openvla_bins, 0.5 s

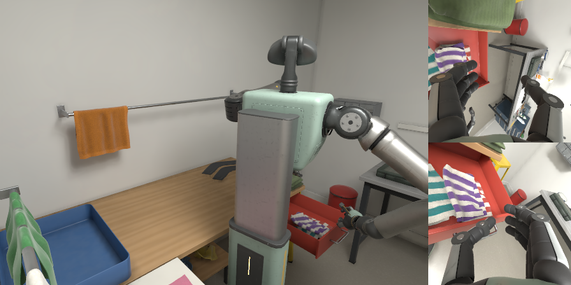R 640 369 1274, 10 14 99, 76 -65 2, 16, tips 0 -16 144, 23 17 146, 0 18 146, -23 17 146. L 480 132 1428, 53 55 65, 54 -81 23, 79, tips 0 49 145, 23 -48 147, 0 -48 147, -23 -48 147. Base. Camera 1550, 1 -95 -30

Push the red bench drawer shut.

117 149 94 142 95 147 10 128 125 130 128 128 129 128 128 129 128 128 129 128 128 128 128 128 128 161 128 128 128 128 128 128 128 128 128 128 128 128 128 128 128
